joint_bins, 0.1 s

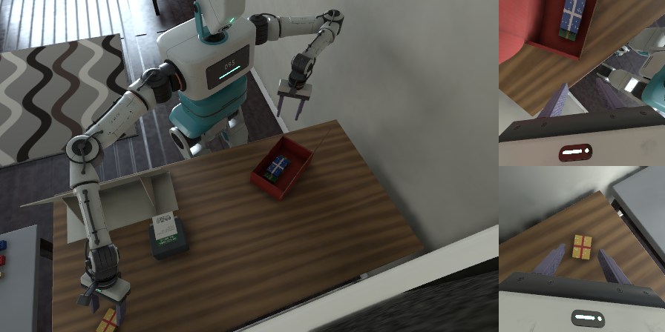R joints 83 79 -104 58 74 -52 56, 434 -788 71, 20 -46 -87, -92 -40 0, 82. L joints 94 57 -92 135 93 -86 23, 315 183 152, 0 -7 -100, -82 -57 4, 70. Torso joints 357. Base. Camera 756 -532 1042, -35 39 -85, 70 71 3

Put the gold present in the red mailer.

118 120 128 113 139 137 120 118 128 128 128 128 128 128 128 139 128 128 128 128
